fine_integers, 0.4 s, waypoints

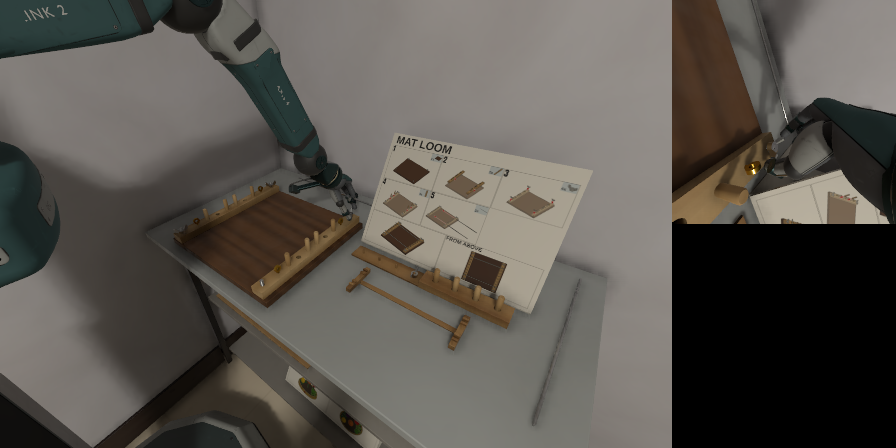R 718 32 62, 18 -32 -93, 87 49 0, 27, tips 15 18 124, 15 76 125, 7 44 73. Base. Camera 194 -486 526, 55 61 -57, 73 -69 -4
71782,3245,6250,14165,24189,-2693,2662,1523,1804,12433,1499,7560,12549,668,4373,7336,0,0,0

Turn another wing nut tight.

73864,2566,6219,17452,24117,-2167,2674,1528,1775,12434,1505,7524,12549,568,4371,7428,4,0,-1
